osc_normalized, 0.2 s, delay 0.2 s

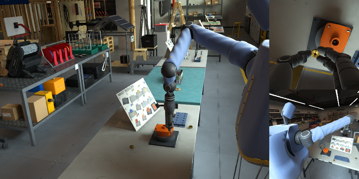R 541 -228 129, 0 1 -100, 19 -98 -1, 15, tips 0 -19 176, 15 19 178, -15 18 177. Base. Camera 282 1134 871, 31 -89 -33, -95 -31 -5

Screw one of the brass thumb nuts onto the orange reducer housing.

[-0.017, -0.058, -0.026, 0.001, 0.006, 0.408, 1.00, 0.000, 0.000, 0.000, 0.000, 0.000, 0.000, 0.000, 0.000, 0.000, 0.000, 0.000, 0.000]
